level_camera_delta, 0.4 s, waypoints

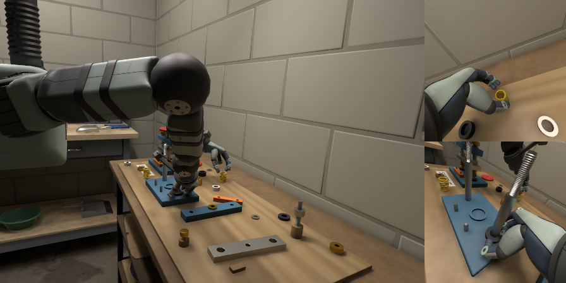R -93 323 769, -45 85 28, 53 0 85, 17, tips 15 18 91, 14 58 92, 5 37 57, -9 35 51. L 57 290 954, 31 88 -35, -73 -1 -68, 37, tips 13 -14 104, 20 -64 105, 5 -65 105, -9 -34 55. Base. Camera 353, 1 19 98, 100 -6 0

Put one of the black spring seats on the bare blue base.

R500501500500500500498t500501499i500498499m500500500r500500500 L500506501500500500501t500500500i500500500m500500500r500500500 B500500500
